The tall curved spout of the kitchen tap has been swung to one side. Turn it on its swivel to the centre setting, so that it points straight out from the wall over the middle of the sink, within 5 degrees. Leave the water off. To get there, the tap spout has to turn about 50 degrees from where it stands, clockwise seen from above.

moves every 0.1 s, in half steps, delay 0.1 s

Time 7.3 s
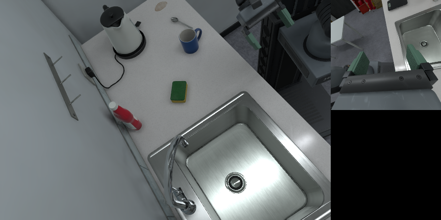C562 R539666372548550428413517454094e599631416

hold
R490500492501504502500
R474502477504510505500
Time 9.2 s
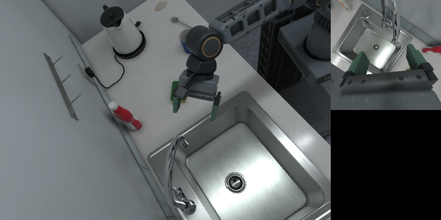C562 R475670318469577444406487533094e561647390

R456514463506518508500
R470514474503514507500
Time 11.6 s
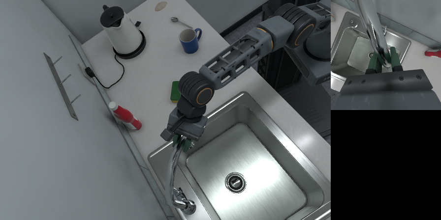C562 R468687302466578448411491544023e552661379

R551500477488502479500
R547498474490502478500
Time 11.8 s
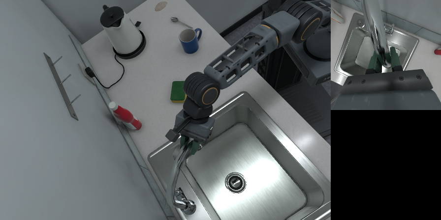C562 R473687300470578446411498545023e553660379

R548498471490502478500
R547498468490502478500
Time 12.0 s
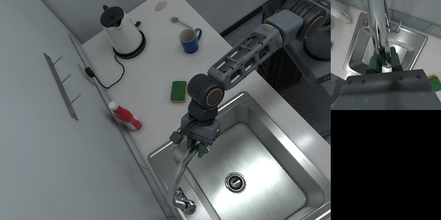C562 R478687297475579444412506546023e555658379

R546498466492502477500
R542500461494502477500
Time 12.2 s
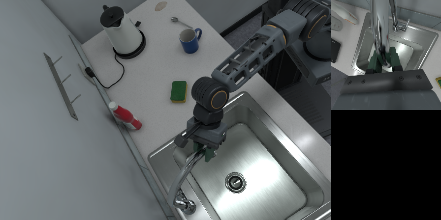C562 R484687293482579441414516548024e557658378

R539500460494500478507
R532498465493500481506
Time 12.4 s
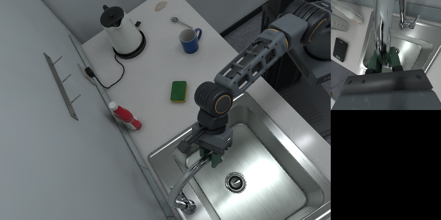C562 R487687289486579441415521548024e556659376

R526498470495500485500
R519498478497500488500
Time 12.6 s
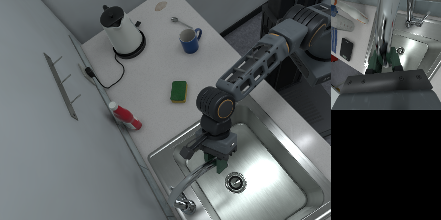C562 R490687286491579440417527549024e556661374

R515498484498498490500
R509498491
